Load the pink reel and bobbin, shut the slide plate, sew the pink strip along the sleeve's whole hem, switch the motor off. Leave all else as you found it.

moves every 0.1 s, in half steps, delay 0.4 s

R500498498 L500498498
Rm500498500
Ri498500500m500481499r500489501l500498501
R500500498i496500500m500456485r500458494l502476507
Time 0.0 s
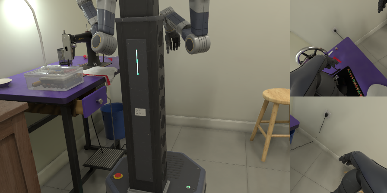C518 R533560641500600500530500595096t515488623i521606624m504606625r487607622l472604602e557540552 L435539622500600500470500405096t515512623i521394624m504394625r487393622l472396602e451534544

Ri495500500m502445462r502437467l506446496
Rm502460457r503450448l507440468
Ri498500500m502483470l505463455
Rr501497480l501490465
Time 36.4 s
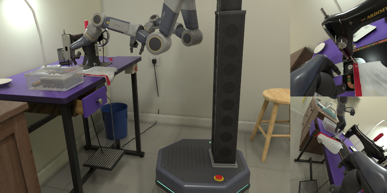C518 R482560641476595481425470441031t515515624i515579625m506544574r490540566l479539560e562540617 L415558567491599509600509504013t524470625i515426626m506458578r490460567l478461560e513535530

Lt487474480i504492493r498452482l487444488
Lt489488492i502498499m501494495l497482491
Lt487495502i502507506m500526514r501506504l500497498
Lt483504511i503516513m500580512r503554517l503518510
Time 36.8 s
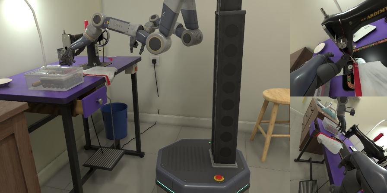C518 R482560641476595481425470441031t515515624i515579625m506544574r490540566l479539560e562540617 L415559567491599509600508503035t571411583i524362603m504359613r483375614l462404602e513535530

Lt475510514i503518514m501602471r506594490l512560506
Lt467510510i501521513m501573444r506584449l518576474
Lt473507504i500515508m501527451r504543443l513554453
Lt488505500l508517459
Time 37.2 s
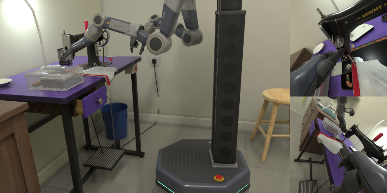C518 R482560641476595481425470441031t515515624i515579625m506544574r490540566l479539560e562540617 L415558568491599509600509501016t567409584i528368608m504388625r484380615l460389595e513535530

L502498498500498500500t496502499i500504501m500500493l503501486
Lt499502500m500499495r500499495l501499495
L502504498498496500500r500498496
L501514496496492501500t500502501r500500498l500500498
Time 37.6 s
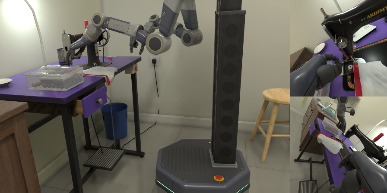C518 R482560641476595482425470441031t515515624i515579625m506544574r490540566l479539560e562540617 L414558566491599509600509503000t534420595i529388621m505461569r490464564l477464560e513535530

L501526494491484502500r500500499l500500499
L502538490487476501500
L502546488484472501500
L501548486481470502500
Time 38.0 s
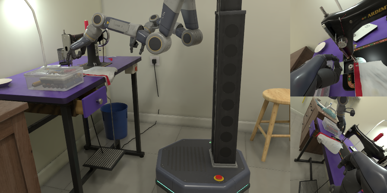C518 R482560641476595481425470441031t515515624i515579625m506544574r490540566l479539560e562540617 L414560566490599507599509507000t533422594i529390621m505460564r490463559l478463555e513535530

L501544488483474503500
L502538492487482503500
L501530494493488503500
L502520498
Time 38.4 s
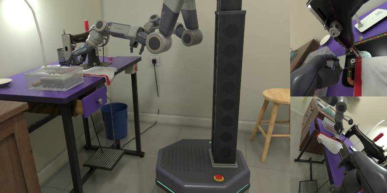C518 R482560641476595481425470441031t515515624i515579625m506544574r490540566l479539560e562540617 L415570563490599493596512526000t533422595i529390621m505460564r490463559l478463554e512534533

L505510507502498500500
L510508519506500501500
L513508527510500502500i501502501
L514506532512500501500
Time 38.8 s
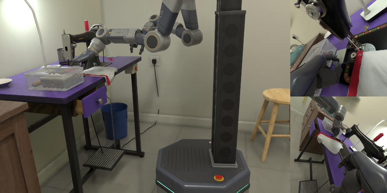C518 R482560641476595481425470441031t515515624i515579625m506544574r490540566l479539560e562540617 L414576562489598486593515534000t533422595i529390621m505460564r490463559l478463554e511533534

L515506534512502501500
L515506536512502502500i502504502
L513506533510502502500
L513506527508502500500i502504502
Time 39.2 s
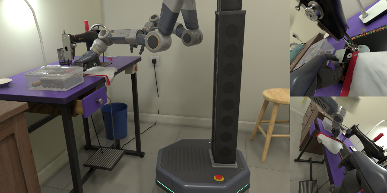C518 R482560641476595481425470441031t515515624i515579625m506544574r490540566l479539560e562540617 L416577567486599492592516536000t533422595i528388620m505460564r490463559l478463554e512534535

L510502519507502497500i502504502
L506496511505502497500i502505502
L503488507i502504502
L503480503i502503501
